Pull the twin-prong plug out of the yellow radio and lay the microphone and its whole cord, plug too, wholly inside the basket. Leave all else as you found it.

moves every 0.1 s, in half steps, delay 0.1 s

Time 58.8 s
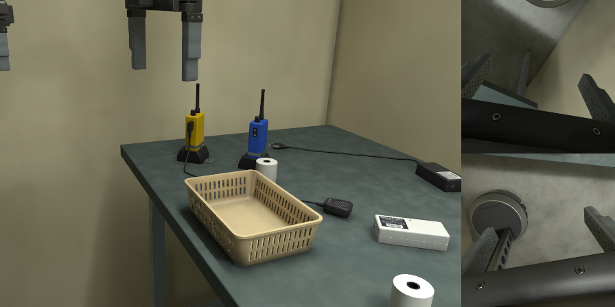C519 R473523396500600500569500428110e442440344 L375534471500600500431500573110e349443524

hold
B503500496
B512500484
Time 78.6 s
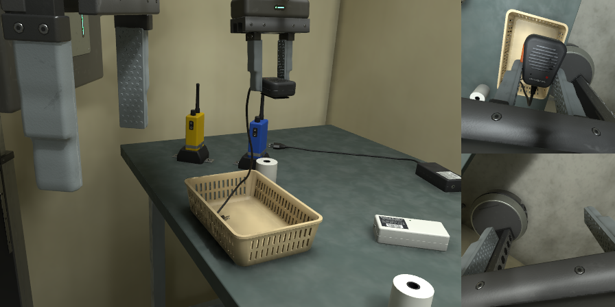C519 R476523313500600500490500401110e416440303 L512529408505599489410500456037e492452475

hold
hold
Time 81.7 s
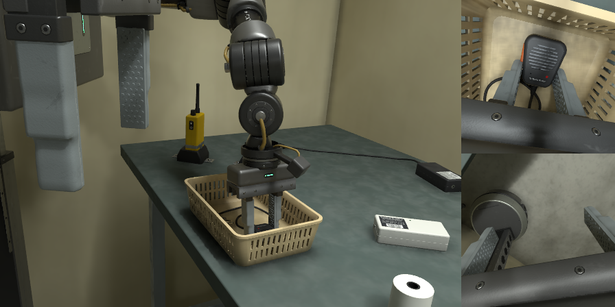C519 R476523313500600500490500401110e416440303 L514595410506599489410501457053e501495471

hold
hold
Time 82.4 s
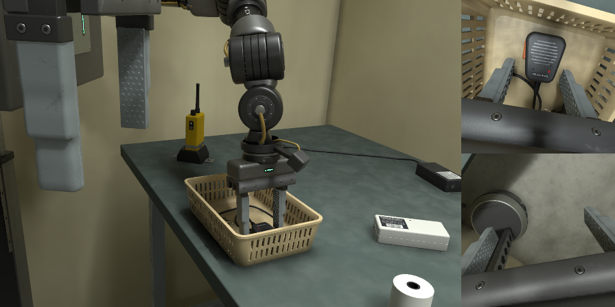C519 R476523313500600500490500401110e416440303 L514590411506599489410501457057e502490473

L496406506
L498406504
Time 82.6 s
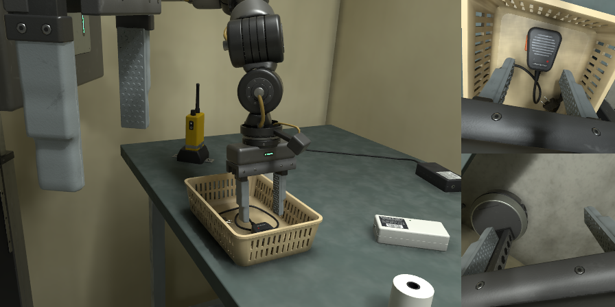C519 R476523314500600500490500401110e416440303 L513581412506599489410501457057e502483474

L498410502
L500428500
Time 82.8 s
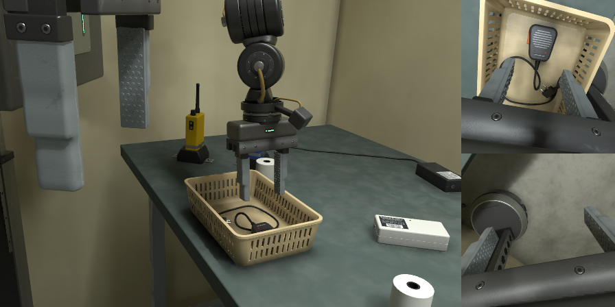C519 R476523314500600500490500401110e416440303 L513572412506599489410501457057e502477476

L500448502
L500472502
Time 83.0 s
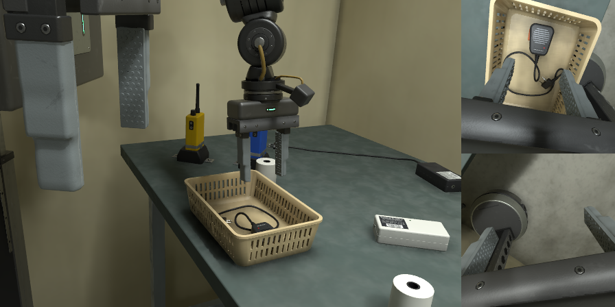C519 R476523313500600500490500401110e416440303 L513565412506599489410501457057e501473477

hold
L500498500
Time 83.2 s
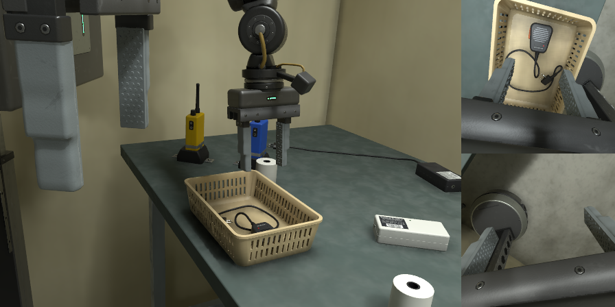C519 R476523313500600500490500401110e416440303 L513562412506599489410501457057e501472477

hold
hold
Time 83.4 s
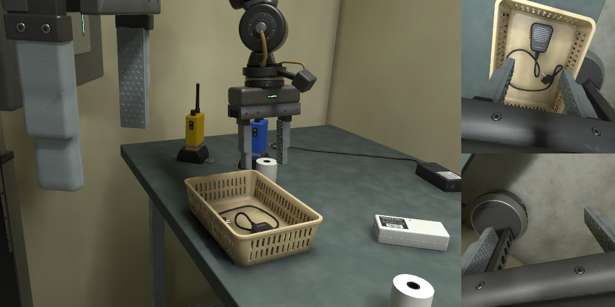C519 R476523314500600500490500401110e416440303 L513562412506599489410501457057e501472477

hold
L500500500
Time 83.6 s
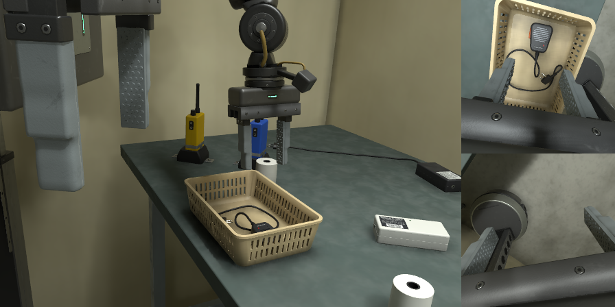C519 R476523313500600500490500401110e416440303 L513562412506599489410501457057e501472477

hold
hold
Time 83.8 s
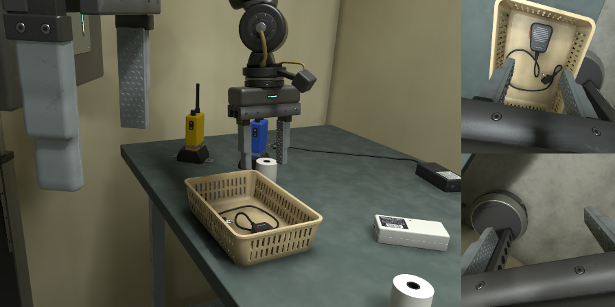C519 R476523313500600500490500401110e416440303 L513562412506599489410501457057e501472477

hold
hold
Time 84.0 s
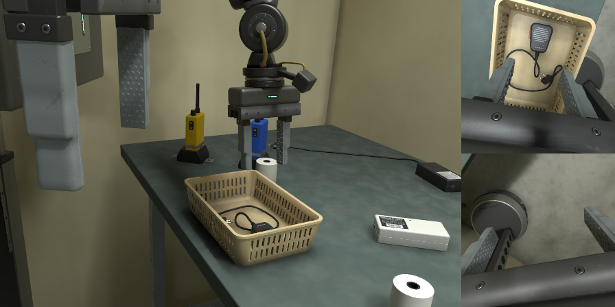C519 R476523313500600500490500401110e416440303 L513562412506599489410501457057e501472477

done
